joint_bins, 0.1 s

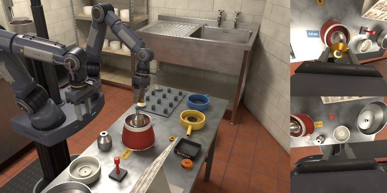R joints 2 6 14 100 -21 79 16, 402 -229 316, 0 0 -100, 1 -100 0, 40. L joints -38 27 -35 101 18 57 -3, 459 98 221, 0 -34 -94, 1 -94 34, 57. Torso joints 493. Base. Camera 977 -809 839, -41 77 -50, 88 47 -1

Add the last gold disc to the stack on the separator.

128 128 128 128 128 128 128 93 129 132 130 128 130 124 128 121 128 128 128 128
